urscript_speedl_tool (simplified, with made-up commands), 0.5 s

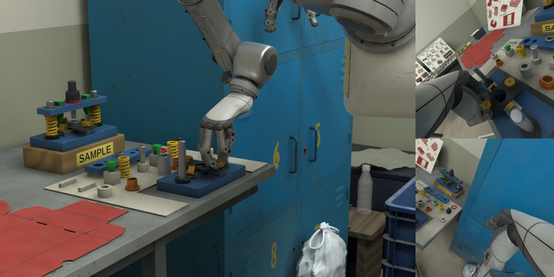R 209 154 1771, 8 99 -14, -84 14 52, 104, tips 9 -10 133, 25 112 135, 7 113 135, -11 113 131. L 19 414 1435, 1 100 0, 70 -1 71, 17, tips 16 -34 134, 26 -66 135, 7 -68 135, -12 -47 60. Camera 466, 0 25 97, 100 1 0

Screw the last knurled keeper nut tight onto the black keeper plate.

right: speedl(in_tool([0.000, 0.000, 0.000, 0.00, 0.00, 0.00]), a=5)
right: rq_move(0)
right: set_thumb([0.000, 0.000, 0.000])
right: set_index([0.000, 0.000, 0.000])
right: set_middle([0.000, 0.000, 0.000])
right: set_ring([0.000, 0.000, 0.000])
left: speedl(in_tool([0.001, -0.001, 0.001, -0.01, 0.00, 0.08]), a=5)
left: rq_move(204)
left: set_thumb([-0.002, 0.032, 0.010])
left: set_index([0.003, -0.019, 0.005])
left: set_middle([0.002, -0.012, 0.005])
left: set_ring([0.000, 0.000, 0.000])
